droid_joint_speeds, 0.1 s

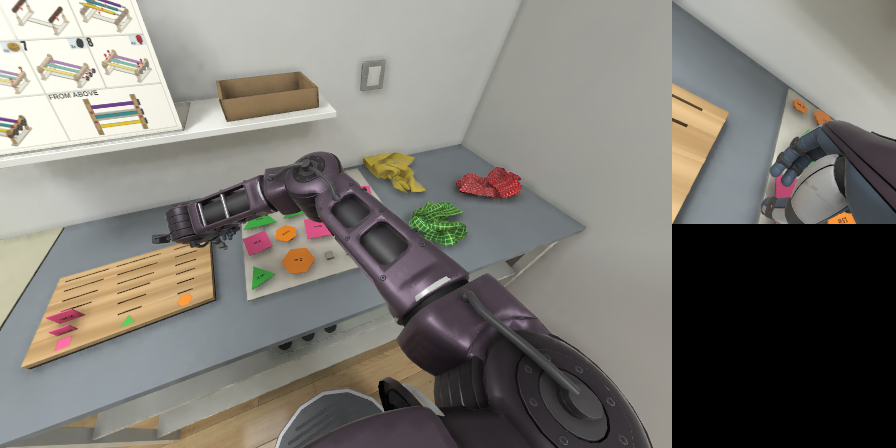R joints 91 2 -112 72 -122 73 -76, 599 42 84, 3 3 -100, 93 -37 2, 18, tips 12 24 105, 20 54 105, 5 55 105, -8 34 56, -18 33 50. Torso joints 640. Base. Head -28 47. Camera 120 -47 561, 60 -32 -73, -47 -88 -1

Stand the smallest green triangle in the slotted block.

[0.03, 0.16, 0.00, 0.19, -0.03, -0.03, 0.06, 0.78, 0.000, 0.000, 0.000, 0.000, 0.000, 0.000, 0.000, 0.000, 0.000, 0.000, 0.000, 0.000, 0.000, 0.000, 0.000, 0.000, -0.004, -0.050, -0.07, 0.00, 0.00]
